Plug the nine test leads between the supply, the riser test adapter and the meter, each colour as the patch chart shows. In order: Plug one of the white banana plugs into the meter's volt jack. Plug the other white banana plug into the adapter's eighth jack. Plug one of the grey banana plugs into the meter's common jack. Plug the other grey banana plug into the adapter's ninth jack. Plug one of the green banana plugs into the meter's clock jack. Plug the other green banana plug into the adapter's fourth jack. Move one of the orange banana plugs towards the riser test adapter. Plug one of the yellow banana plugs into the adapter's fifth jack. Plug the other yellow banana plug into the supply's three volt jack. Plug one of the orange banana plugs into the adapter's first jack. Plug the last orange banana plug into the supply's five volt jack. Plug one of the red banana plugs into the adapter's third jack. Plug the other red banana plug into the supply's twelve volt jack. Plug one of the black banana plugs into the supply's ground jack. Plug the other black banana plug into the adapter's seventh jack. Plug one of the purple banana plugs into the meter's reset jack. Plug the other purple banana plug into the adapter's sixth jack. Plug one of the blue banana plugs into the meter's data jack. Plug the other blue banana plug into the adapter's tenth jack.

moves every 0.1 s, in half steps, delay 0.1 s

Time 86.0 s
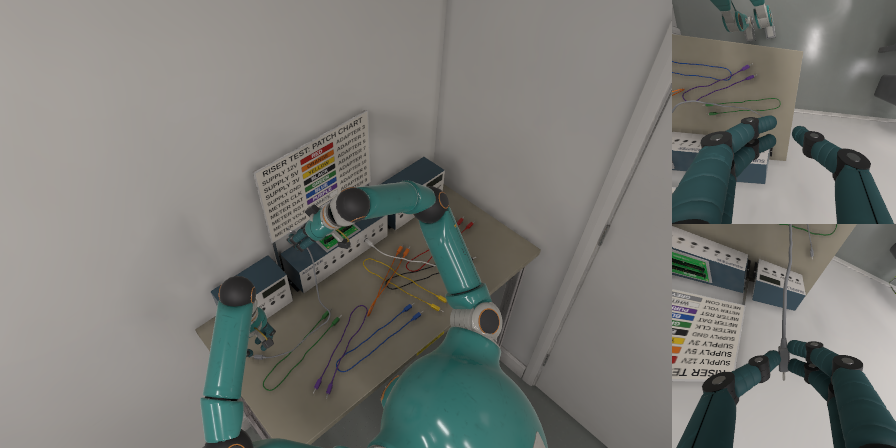C547 R456727454436569534453500412006t500488644i512512645m488511646e540731472 L429767399495600505425500434016t500518646i512484646m488484646e427745330

R499380486521500537500
R498380484521500537500
R498380484518500536500e494480467
R497382487517500535500e480488468
R497382487519500534500e476488463
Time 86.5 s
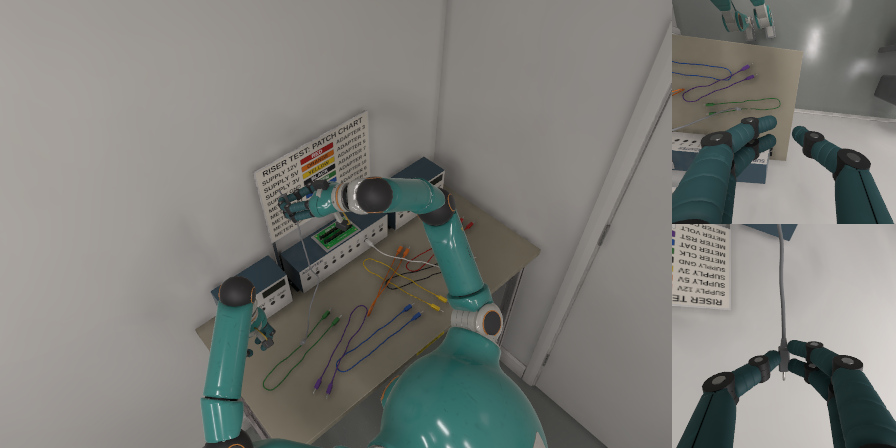C547 R455693450418537543453500412006t500488644i512512645m488511646e539725463 L429767399495600505425500434016t500518646i512484646m488484646e427745330

R496384485516502530500e475484456
R496392485514502527500e472486451
R496406488513500523500e473490453
R495428494511500517500e480494458
R496452495507500512500e488494471
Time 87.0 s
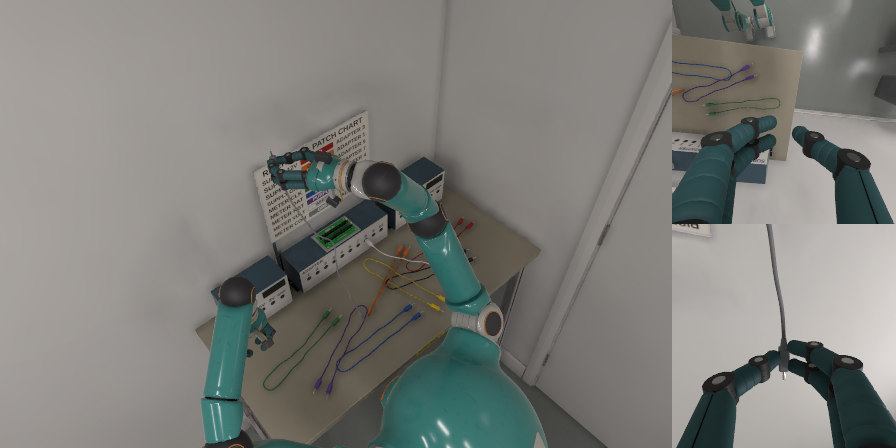C547 R454667447412513547453500412006t500488644i512512645m488511646e533722452 L429767399495600505425500434016t500518646i512484646m488484646e427745330

R498480497
hold
Rt500524488m500479490
hold
R500500500
